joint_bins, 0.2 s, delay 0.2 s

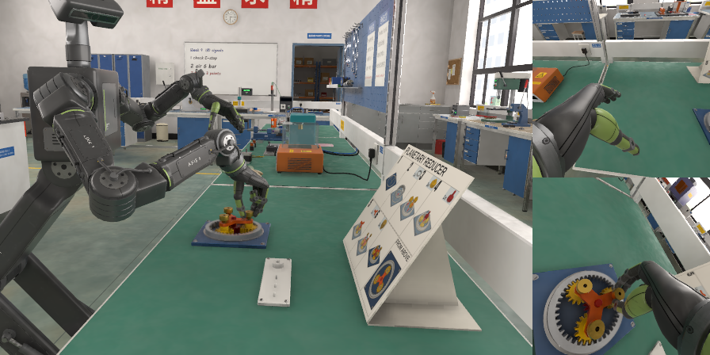R joints 37 44 -39 111 51 -72 12, 488 -178 68, -1 0 -100, 84 54 0, 18, tips 15 30 124, 23 63 125, 7 62 125, -9 40 60, -21 40 55. L joints 22 69 0 127 74 -73 62, 438 272 254, 12 -53 -84, -98 -21 -1, 96, tips 15 12 123, 21 -106 124, 4 -106 125, -13 -107 122, -28 -104 102. Torso joints 404. Base. Camera 399 -1332 399, 11 97 -20, 99 -11 2

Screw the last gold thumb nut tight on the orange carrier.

129 110 124 128 92 91 175 11 126 114 133 129 135 130 128 136 132 129 128 130 128 128 129 128 128 128 128 128 128 128 255 128 128 128 128 128 128 128 128 128 128 128 128 128 128 128 128 128 128 128
